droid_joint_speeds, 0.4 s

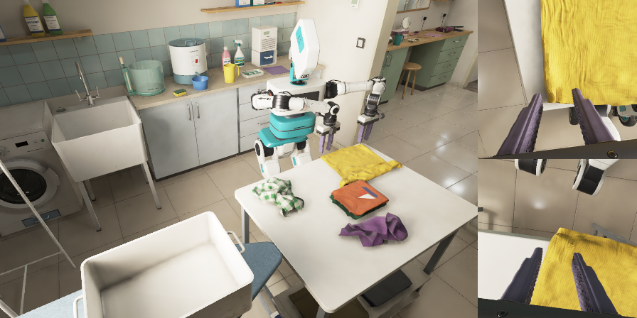R joints 112 3 -104 100 -71 74 -98, 350 55 61, 0 1 -100, -18 98 1, 45. L joints 110 80 -104 129 -84 92 -121, 331 332 61, 0 0 -100, 18 -98 0, 45. Torso joints 260. Base. Camera 1493 -813 952, -78 24 -57, 31 95 -3

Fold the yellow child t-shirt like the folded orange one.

[-0.04, -0.01, -0.03, -0.01, -0.03, -0.02, -0.01, 0.65, -0.05, 0.01, -0.02, 0.00, -0.06, -0.05, -0.01, 0.65, -0.001, 0.000, 0.000, 0.000]
